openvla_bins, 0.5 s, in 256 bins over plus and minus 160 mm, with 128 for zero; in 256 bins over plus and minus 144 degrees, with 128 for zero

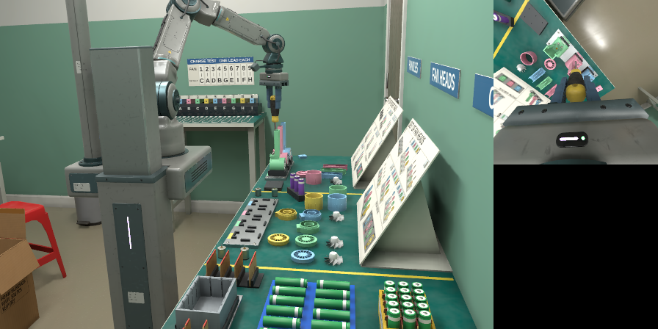R 103 -224 1789, 3 97 24, -65 -16 74, 31. Base. Camera 1285, -4 -97 -24

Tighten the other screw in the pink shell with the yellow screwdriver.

132 128 127 126 74 114 1 128 128 128
